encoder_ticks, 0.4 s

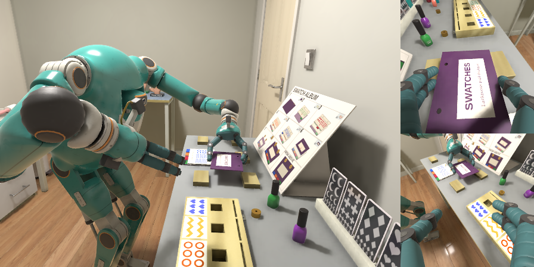R joints 29 62 32 87 -69 102 -150, 451 -421 177, 27 78 -56, 94 -33 -1, 83, tips 0 -51 145, 12 49 147, -12 49 147. L joints 73 34 -47 87 -95 50 -128, 549 -94 58, 12 -81 -58, -99 -9 -8, 98, tips 0 59 146, 12 -55 147, -12 -58 146. Torso joints 420. Base. Camera 652 -847 388, -25 92 -31, 96 27 3
2373,2757,2410,3037,1258,3212,343,83,0,-51,145,12,49,147,-12,49,147,2881,2435,1514,3042,969,2622,591,98,0,59,146,12,-55,147,-12,-58,146,420,0,0,2048

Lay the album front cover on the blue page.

2373,2757,2410,3037,1257,3212,344,83,0,-51,146,12,49,147,-12,49,147,2761,2576,1523,3325,849,2585,782,95,0,57,146,12,-55,147,-12,-55,147,421,0,0,2048
